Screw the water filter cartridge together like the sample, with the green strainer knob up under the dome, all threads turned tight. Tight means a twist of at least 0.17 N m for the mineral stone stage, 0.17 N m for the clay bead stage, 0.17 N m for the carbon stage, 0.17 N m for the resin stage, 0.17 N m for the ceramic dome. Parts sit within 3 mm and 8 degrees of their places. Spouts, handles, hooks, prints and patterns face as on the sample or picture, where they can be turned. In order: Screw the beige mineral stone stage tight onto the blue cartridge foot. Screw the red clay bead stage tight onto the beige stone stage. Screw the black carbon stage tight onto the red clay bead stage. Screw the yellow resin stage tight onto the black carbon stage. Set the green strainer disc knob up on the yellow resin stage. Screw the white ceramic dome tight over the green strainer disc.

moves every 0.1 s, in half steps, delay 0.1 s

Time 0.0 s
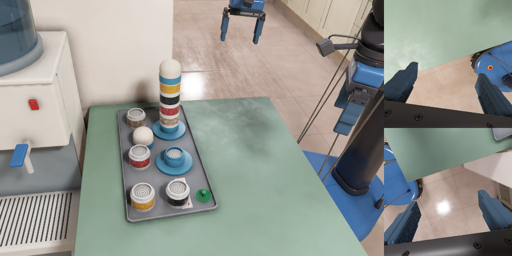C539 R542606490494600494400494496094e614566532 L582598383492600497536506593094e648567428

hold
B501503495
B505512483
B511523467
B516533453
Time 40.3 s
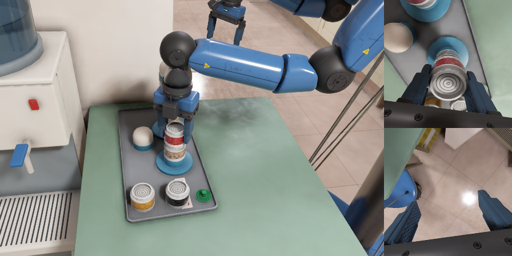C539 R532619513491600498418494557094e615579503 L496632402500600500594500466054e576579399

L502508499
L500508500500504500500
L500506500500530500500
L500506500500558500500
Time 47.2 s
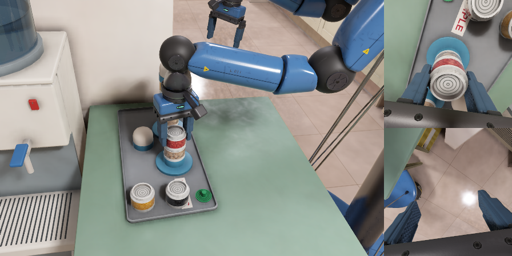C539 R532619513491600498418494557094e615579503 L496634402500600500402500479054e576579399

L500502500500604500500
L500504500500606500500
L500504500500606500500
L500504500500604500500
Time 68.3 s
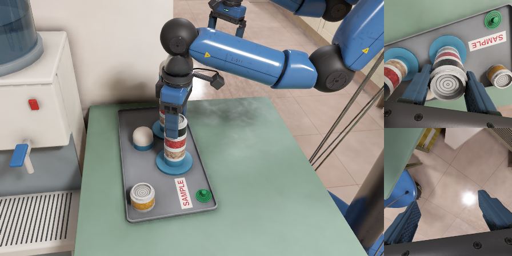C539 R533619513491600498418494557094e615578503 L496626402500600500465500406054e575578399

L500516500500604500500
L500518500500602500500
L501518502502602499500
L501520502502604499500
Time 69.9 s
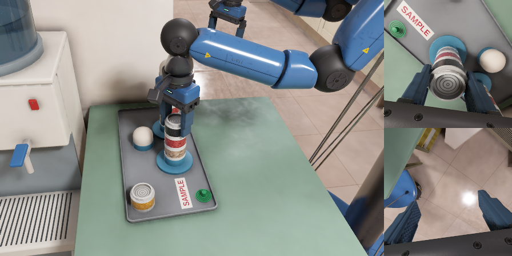C539 R533619513491600498418494557094e615579503 L496626403500600500424499565054e575578399

hold
hold
hold
hold
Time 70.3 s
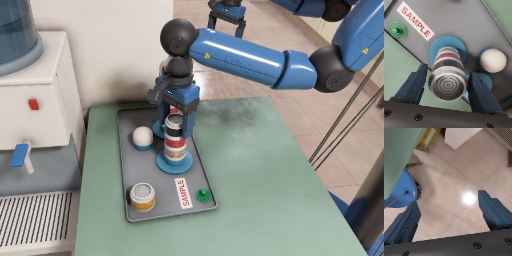C539 R532619513491600498418494557094e614579503 L496626402500600500424500566071e576578399

L500498500500496500500
L500486500500478500500
L500468500500454500500
L501444494500426500500
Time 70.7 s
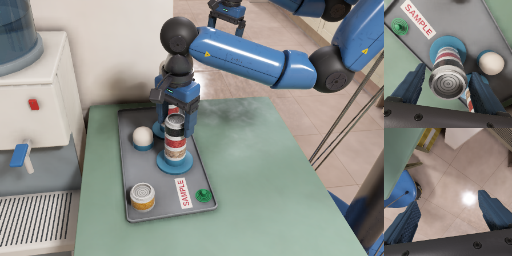C539 R532619513491600498418494557094e615579503 L496623402500600500414500551071e575578399

L502434484500406500500
L499464455500400500500
L498504427500398500500
L494534418501398497500
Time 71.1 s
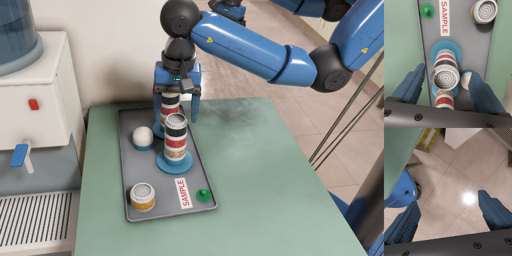C539 R532619513491600498418494557094e615578503 L496614395499600500401499488071e573578397

L487550421502400499500
L472554428500398500500
L459554436498398501500
L449552447498400501500
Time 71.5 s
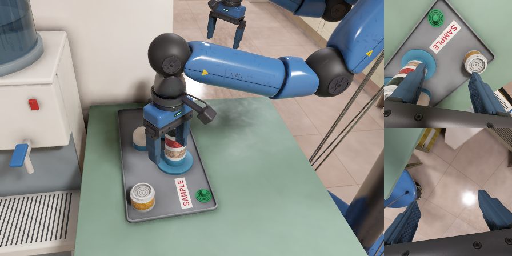C539 R532619513491600498418494557094e615579503 L492625378500600501438501421071e571576391

L445550455498398501500
L451544465500398500500
L465538475500402500500
L479530485498420501500
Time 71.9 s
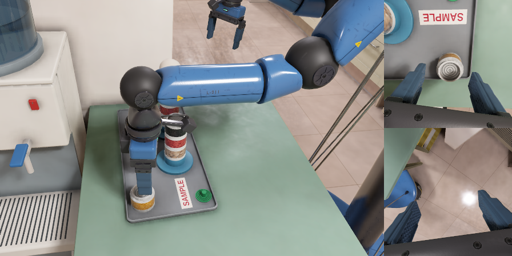C539 R532619513491600498418494557094e615579503 L480637368501600500521500402071e557567385

L491520494498442501500
L497508499499468503500
hold
L501500502500500500500
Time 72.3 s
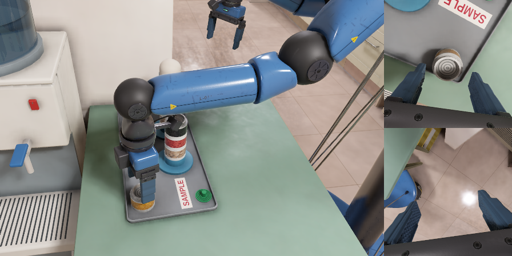C539 R532619513491600498418494557094e615579503 L479640367500600500547500412071e555566385

hold
hold
L501514502
L502530503
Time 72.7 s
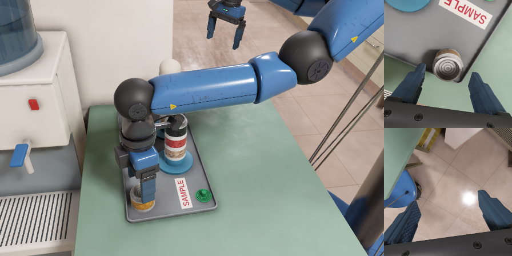C539 R532619513491600498418494557094e615579503 L479640368500600500547500412071e555566385

L501540502
L500542500
L500532500
L500520500
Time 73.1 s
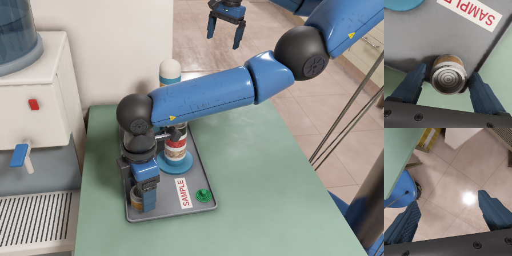C539 R532619513491600498418494557094e615579503 L479649368500600500547500412071e553564385

L500508500
hold
hold
L502500499500500500460
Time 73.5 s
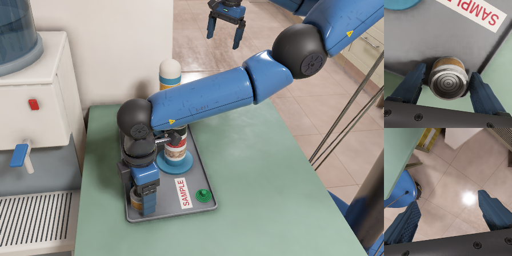C539 R532619513491600498418494557094e615579503 L479651368500600500547500412071e551562384

L500500500500500500460
L500500500500500500460
hold
L500500500500500500460
L500500500500500500460
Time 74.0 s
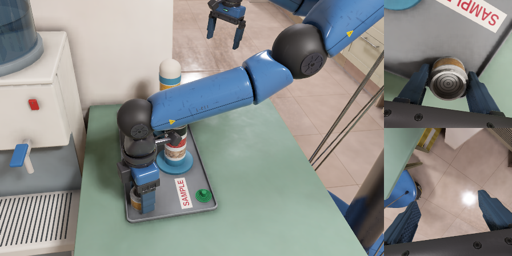C539 R532619513491600498418494557094e615579503 L479651368500600500547500412055e551562384

L500500500500500500490
L500500500500500500490
L500500500500500500490
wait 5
R500494500 L500494500
R500482500e500482500 L500480500e503484501
R500466500e500464500 L500466500e500464500
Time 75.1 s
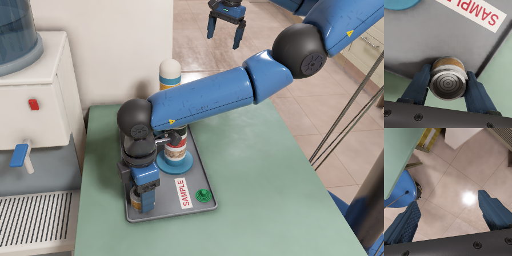C539 R532618513491600498418494557094e614577503 L479650368500600500547500412054e552561384

R502460499e502458499 L500460500e497456499
R503468501e502464499 L503466501e500464500
R503480501e500478500 L503478501e500478500
R500494500
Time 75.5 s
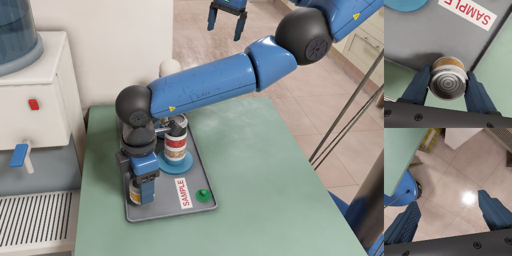C539 R532610513491600498418494557094e615570503 L479643368500600500547500412054e551554384

hold
hold
hold
L500496500500496500500
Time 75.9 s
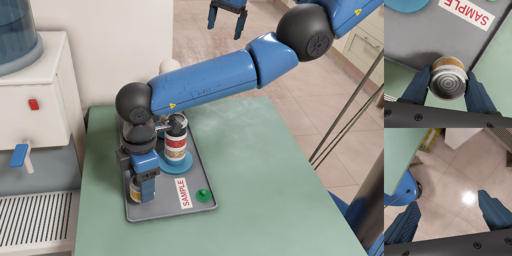C539 R532610513491600498418494557094e615570503 L479643368500600500547500412054e551554384

L500484500500480500500
L500468500500460500500
L500444500500438500500
L501424502500420500500
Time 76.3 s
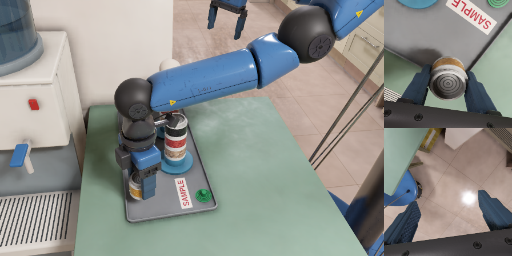C539 R532610513491600498418494557094e615570503 L479639368500600500560500420054e553555385

L509416513500412500500
L517420530500412500500
L525434550500412500500
L534450566502412499500
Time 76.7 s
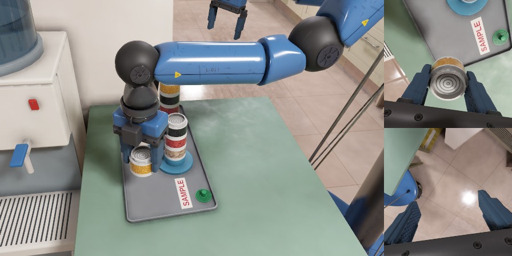C539 R532610513491600498418494557094e614570503 L481622371500600500596500473054e559560387

L537462576502412499500
L541470581500410500500
L541478581500410500500
L538484578502412499500
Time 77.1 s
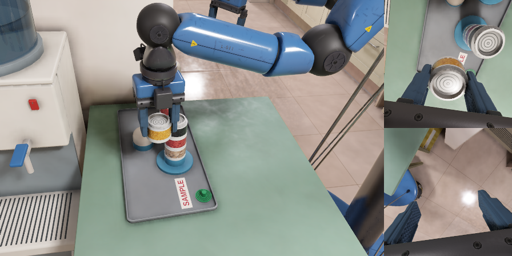C539 R532610513491600498418494557094e614570503 L490612389499600499588501547054e570567396

L533496565502412499500
L524510549502414499500
L514516529502430499500
L507516510500450500500
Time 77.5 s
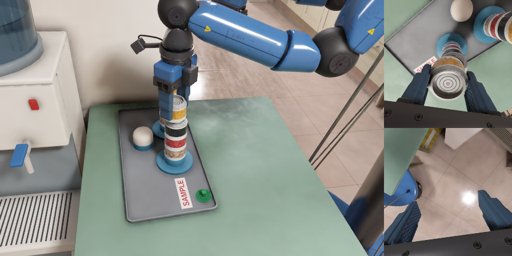C539 R532610513491600498418494557094e614570503 L496612401500600500547500588054e574569399

L502508503500472500500
hold
L500498500
hold
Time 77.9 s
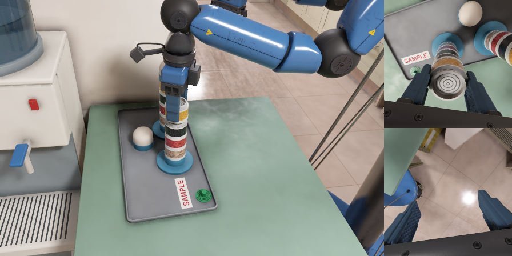C539 R532610513491600498418494557094e614570503 L497614403500600500525500597054e575569399

hold
L502502499
L501504497
L501506497
L502508499
